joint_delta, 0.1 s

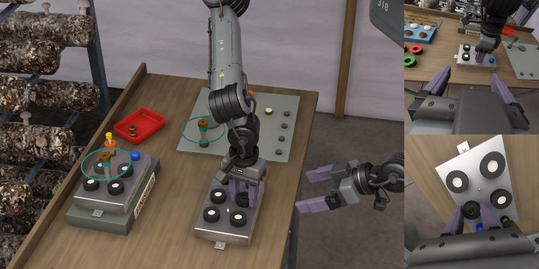R joints 64 27 -108 92 -60 -25 -70, 377 -124 60, 0 0 -100, 68 -74 0, 39. L joints 23 41 -109 120 52 -30 21, 278 11 162, 66 -56 -50, -64 -77 0, 94. Torso joints 637. Base. Camera 798 893 1111, -24 -75 -61, -94 33 -5

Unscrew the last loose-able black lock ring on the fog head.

R538485437506538527262462 L499499500498500501501500 T501 B500500500
